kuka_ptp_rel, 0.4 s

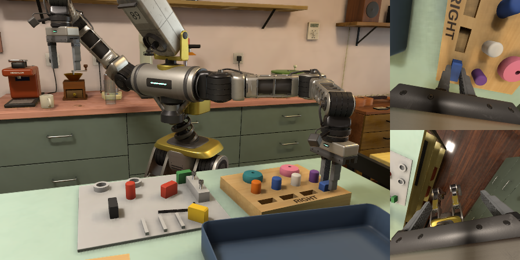R joints 154 38 -120 98 138 -99 50, 358 -186 323, 0 0 -100, 0 -100 0, 110. L joints 85 121 -87 97 -88 88 -57, 169 623 53, 0 0 -100, -55 -83 0, 18. Torso joints 362. Base. Camera 1003 766 408, -80 -54 -27, -56 83 1

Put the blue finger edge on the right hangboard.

R: PTP_REL {A1 0.01, A2 0.08, A3 -0.03, A4 0.13, A5 -0.03, A6 0.07, A7 0.03}
L: PTP_REL {A1 0.05, A2 0.13, A3 0.27, A4 -0.08, A5 0.27, A6 0.19, A7 -0.16}
L: GRIP(32.5)
